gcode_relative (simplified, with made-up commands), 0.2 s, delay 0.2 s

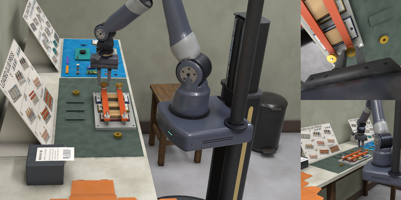R 327 -272 67, 0 1 -100, 94 -34 0, 27. Base. Camera 871 1488 900, -36 -82 -44, -93 36 7

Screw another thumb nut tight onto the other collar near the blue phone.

G91 G1 X0.3 Y-0.1 Z-0.2 A-0.4 B0.2 C-25.2 S15.9
